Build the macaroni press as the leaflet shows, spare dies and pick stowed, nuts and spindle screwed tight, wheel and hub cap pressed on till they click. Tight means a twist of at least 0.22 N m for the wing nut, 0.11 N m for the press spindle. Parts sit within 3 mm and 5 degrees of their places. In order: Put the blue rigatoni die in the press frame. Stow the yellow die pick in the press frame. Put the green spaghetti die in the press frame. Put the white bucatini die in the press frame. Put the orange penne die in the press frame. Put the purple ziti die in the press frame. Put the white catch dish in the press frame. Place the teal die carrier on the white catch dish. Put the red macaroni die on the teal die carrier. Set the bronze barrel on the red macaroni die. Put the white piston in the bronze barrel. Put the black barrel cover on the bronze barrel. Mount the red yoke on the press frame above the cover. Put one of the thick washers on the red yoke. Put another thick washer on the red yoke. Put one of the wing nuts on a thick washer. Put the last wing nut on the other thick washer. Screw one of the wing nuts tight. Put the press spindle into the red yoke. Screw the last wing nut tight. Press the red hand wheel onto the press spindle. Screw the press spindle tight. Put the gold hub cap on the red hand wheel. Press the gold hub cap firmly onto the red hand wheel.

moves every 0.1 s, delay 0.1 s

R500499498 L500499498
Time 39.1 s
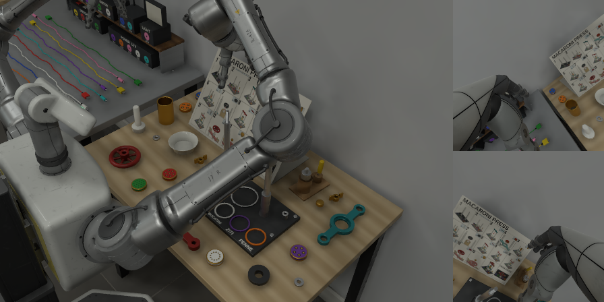C542 R513673517500600500577500563104t509490633i525612635m507613635r489613631e532648427 L411678601500600500423500436104t509510633i525388635m507387635r489387631e325683567

R500497498 L500497498
R500491498e500493502 L500491498e500491500
R499483498e500484502 L499483498e500483500
R499477498e500479502 L499476498e500476499
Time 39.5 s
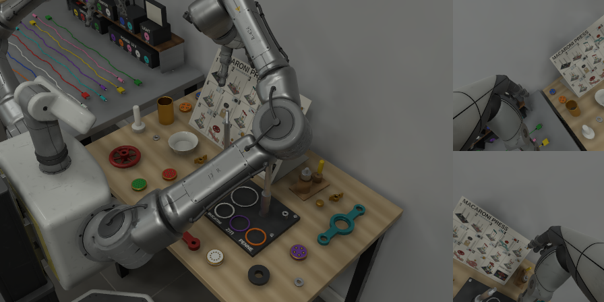C542 R513669517500600499577500563104t509490633i525612635m507613635r489613631e532644427 L411674601500600500423500436104t509510633i525388635m507387635r489387631e325679567

R500473498e498478502 L499472498e500471498
R500475499e499479502 L500474498e500473498
R500479498e500480502 L500479498e500478500
R500480498e501480501 L500480499e500480500
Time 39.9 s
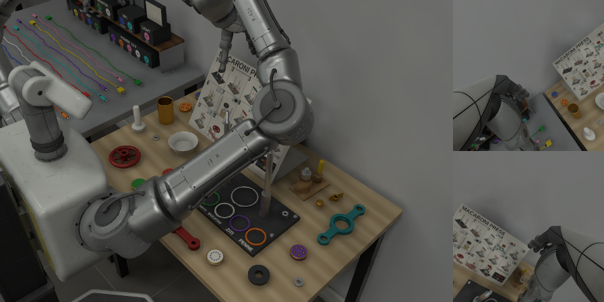C542 R513659517500600499577501563104t509490633i525612635m507613635r489613631e532634427 L411663601500600500423500437104t509510633i525388635m507387635r489387631e325668566

R500478499e500479501 L500478499e500478500
R499477498e500479502 L500477498e500477499
R499479498e500480502 L499478498e500478500
R500484498e502483501 L499483498e500484501
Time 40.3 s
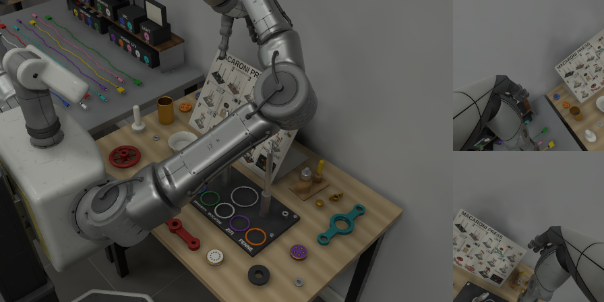C542 R513650517500600499577500563104t509490633i525612635m507613635r489613631e532625427 L411654601500600500423500436104t509510633i525388635m507387635r489387631e325659567

Re502490501
L500498498
hold
hold
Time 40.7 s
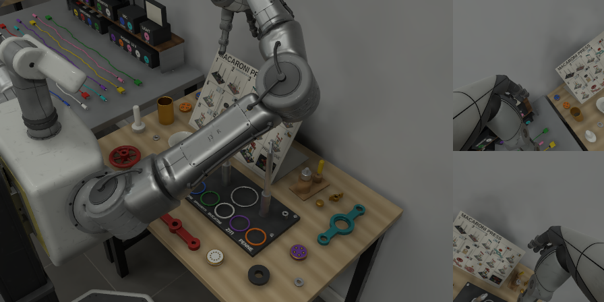C542 R514648518500600499577501563104t509490633i525612635m507613635r489613631e532622427 L411653601500600500423500437104t509510633i525388635m507387635r489387631e325658567

hold
hold
B494504504
B482511511
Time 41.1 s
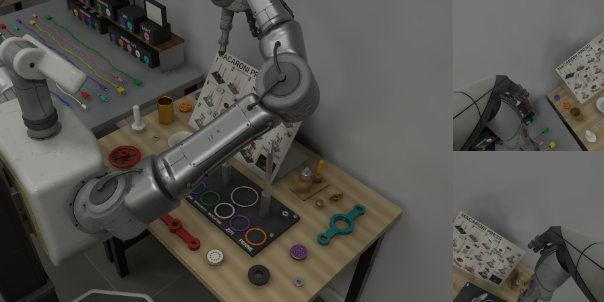C542 R513649518500600499577501564104t509490633i525612635m507613635r489613631e531622427 L410652601500600500423500436104t509510633i525388635m507387635r489387631e323658567

B469518517
B464521520
B468519518
B480512512
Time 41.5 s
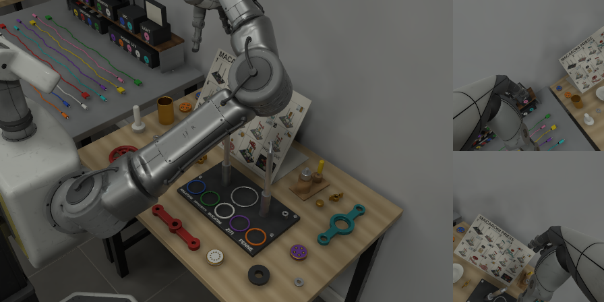C542 R489647520501600500573500568104t509490633i525612635m507613635r489613631e516622432 L382652598501600500426501432104t509510633i525388635m507387635r489387631e301658560

hold
hold
hold
R497498499 L498499499
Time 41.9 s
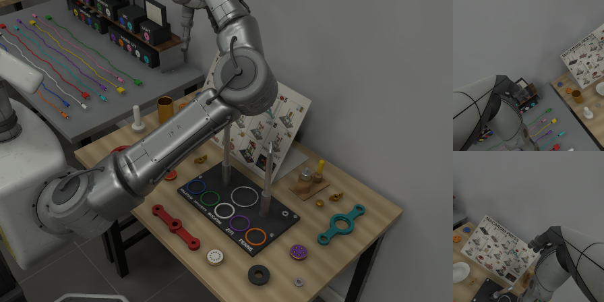C542 R492649521499600499573501568104t509490633i525612635m507613635r489613631e514623432 L384652598499600500427499432104t509510633i525388635m507387635r489387631e298656558

hold
hold
hold
hold
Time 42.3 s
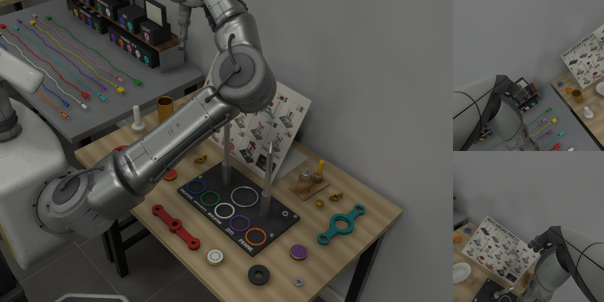C542 R488648522500600499573500569104t509490633i525612635m507613635r489613631e514622432 L380652598500600500427500432104t509510633i525388635m507387635r489387631e298658559

hold
hold
hold
L500501500
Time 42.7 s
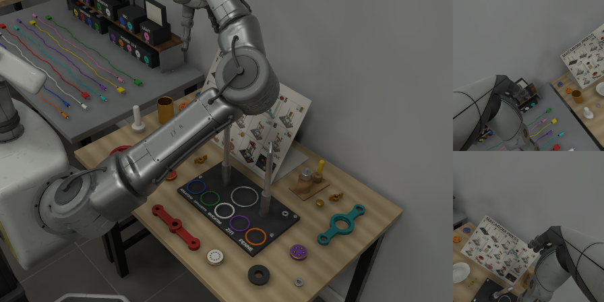C542 R489648521500600499573500568104t509490633i525612635m507613635r489613631e514622432 L381652598500600500427500432104t509510633i525388635m507387635r489387631e298658559

L504505503500501499500
L509511507499502499500e503502503
L513516511499503499500e506504506
L516520514499504499500e506507507
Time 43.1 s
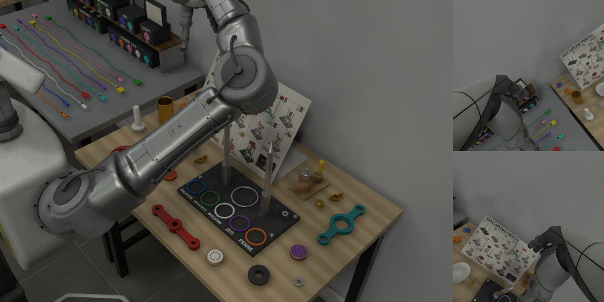C542 R489648521500600499573500568104t509490633i525612635m507613635r489613631e514622432 L385657601501600498425499434104t509510633i525388635m507387635r489387631e299659560

L518525515499504498500e507509508
L521530516498505498500e508511509
L525534517499506498500
L528538517499506498500e512510511
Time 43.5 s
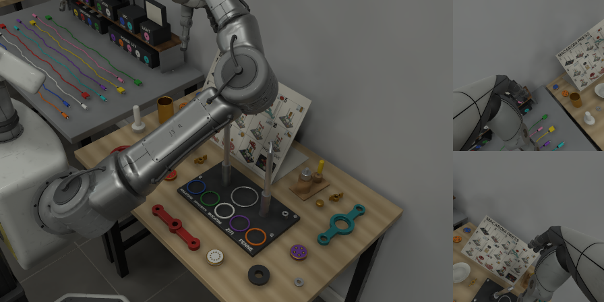C542 R489648521500600499573500568104t509490633i525612635m507613635r489613631e514622432 L394670609502600495420499440104t509510633i525388635m507387635r489387631e303662564

L530541516500506498500e514511512
L531543514500507498500e515510512
L530543512501508499500e516509512
L529543510502508499500e517509512
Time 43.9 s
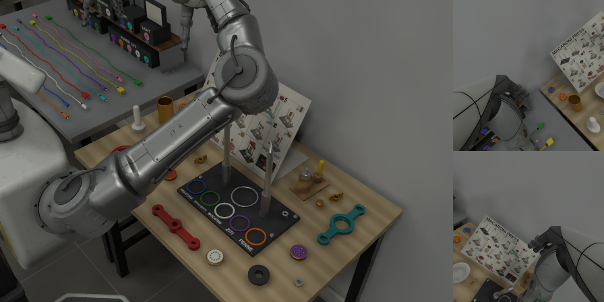C542 R489648521500600499573500568104t509490633i525612635m507613635r489613631e514622432 L407689616503600494414499448104t509510633i525388635m507387635r489387631e309666568

L528541507502507500500e517507511
L526539505502507500500e517504510
L523536503503507500500e516504509
L520532501503507500500e515504508
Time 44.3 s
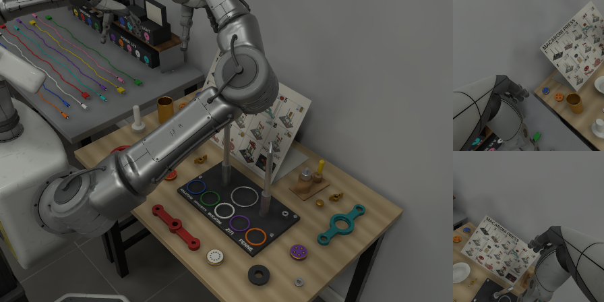C542 R489648521500600499573500568104t509490633i525612635m507613635r489613631e514622432 L418706619501600496409500458104t509510633i525388635m507387635r489387631e316667573

L516527500503506500500e514501507
L512521500503504501500e513500506
L508515499502503501500e510502505
L505510499501503500500e506502503
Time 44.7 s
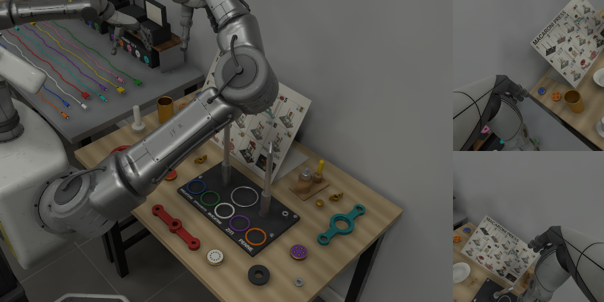C542 R489648521500600499573500568104t509490633i525612635m507613635r489613631e514622432 L424717620500600499406499465104t509510633i525388635m507387635r489387631e320667575

L503504499
hold
L500499498
hold
hold
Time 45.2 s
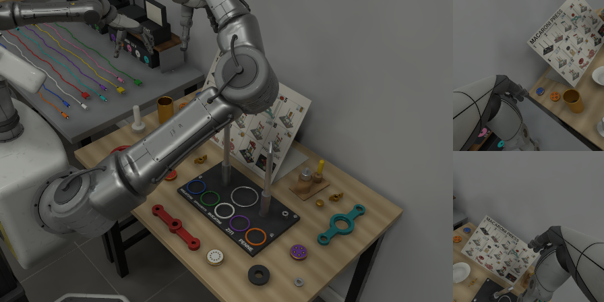C542 R489648521500600499573500568104t509490633i525612635m507613635r489613631e514622432 L425718620500600499406500466104t509510633i525388635m507387635r489387631e321667575

hold
hold
L499498498
L499497497
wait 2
L500499499
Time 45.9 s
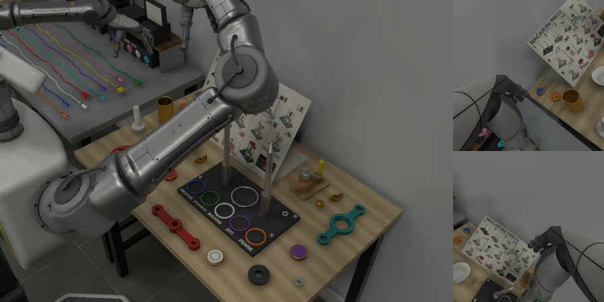C542 R489648521500600499573500568104t509490633i525612635m507613635r489613631e514622432 L425718620500600499406500466104t509510633i525388635m507387635r489387631e320667575

hold
R499500499
R495502499501499503500
R490504501503499507500e503506501
R485507503504499512500e505508500
R478508504505498517500e507511500
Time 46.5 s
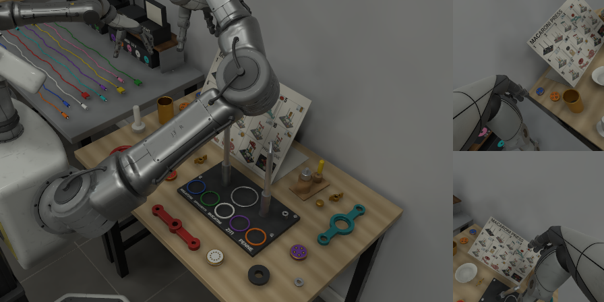C542 R485650523490599503572505569104t509490633i525612635m507613635r489613631e515624432 L425718620500600499406500466104t509510633i525388635m507387635r489387631e320667575

R471508504506499522500e509513499
R466506503507500527500e510516498
R461501502507501532500e512519497
R458495501506502538500e513522497
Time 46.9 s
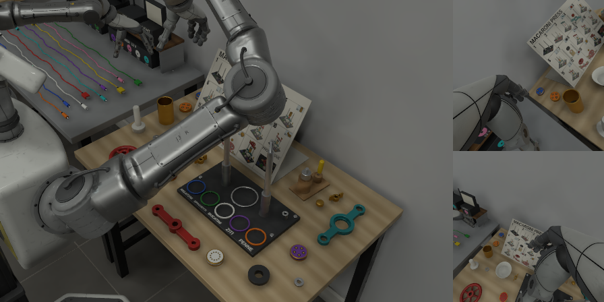C542 R469653526454588512566525571104t509490633i525612635m507613635r489613631e519630431 L425718620500600499406500466104t509510633i525388635m507387635r489387631e320667575

R457487500504505544500e514524495
R460477500502508550500e514527494
R468466499499510555500e515530492
R480456500496513560500e516533490
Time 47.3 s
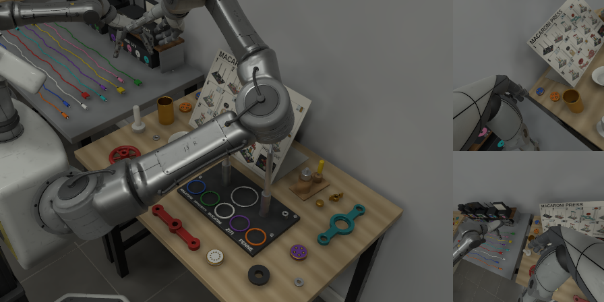C542 R450642527410537522542562566104t509490633i525612635m507613635r489613631e525639428 L425718620500600499406500466104t509510633i525388635m507387635r489387631e320667575

R495450502492515564500e515534490
R511449505487515565500e513534491
R524454508483513564500e511533493
R529465511481510560500e509531496
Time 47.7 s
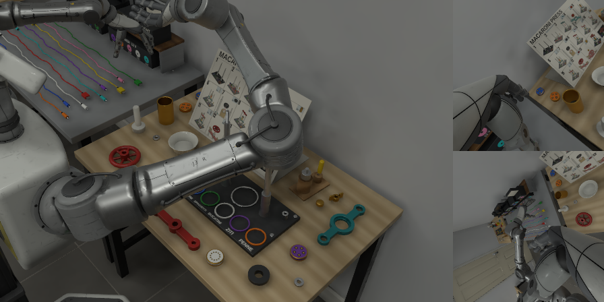C542 R453617531420458544482585549104t509490633i525612635m507613635r489613631e530652423 L425718620500600499406500466104t509510633i525388635m507387635r489387631e320667575

R530477514479507557500e506527500
R534486520476507555500e504524503
R548492527471511557500e503518502
R565496530467517561500
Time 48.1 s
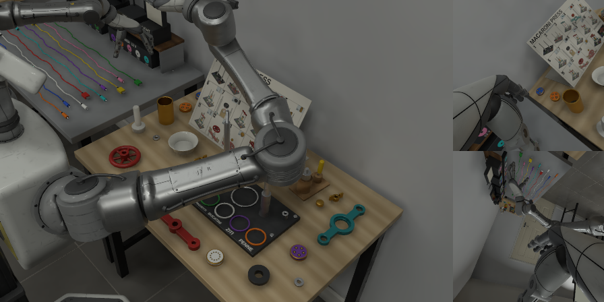C542 R471609541477435572423558528104t509490633i525612635m507613635r489613631e532659423 L425718620500600499406500466104t509510633i525388635m507387635r489387631e320667575

R577502525467522563500
R580509514469524562500
R576517503472525561500
R568525493476526560500
